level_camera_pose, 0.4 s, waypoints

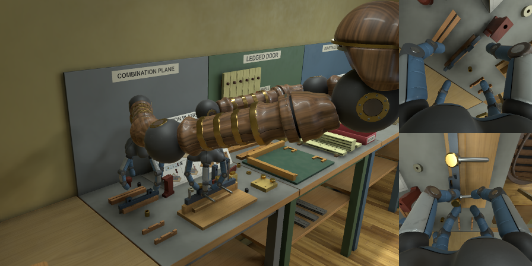R 29 618 1171, -1 100 0, -4 0 -100, 42, tips 0 -31 179, 30 1 179, -1 30 178, -32 1 180. L -203 613 1207, 0 100 0, 73 0 69, 129, tips 0 75 179, 74 0 179, 0 -74 179, -74 0 179. Base. Camera 728, 0 33 94, 100 -1 0
R507655543499600500496500400042t500500500i500500500m500500500r500500500 L449653552500600500573500569129t500500500i500500500m500500500r500500500 B500500500

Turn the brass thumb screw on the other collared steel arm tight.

R507655552500600500496500400042i501499501r502500500
